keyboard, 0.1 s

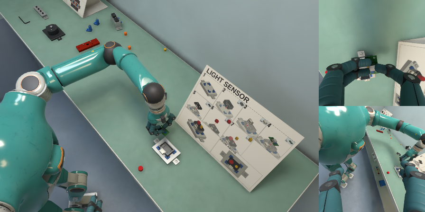R -224 698 127, -19 51 84, 83 -37 41, 126, tips 0 -75 146, 12 74 147, -12 74 147. L 15 880 498, 13 99 -3, 85 -10 51, 7, tips 0 14 130, 12 -9 130, -12 -11 131. Base. Camera 956, 0 82 57, 100 0 0

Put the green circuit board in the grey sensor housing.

L> d4 f6 s15 j2 x2
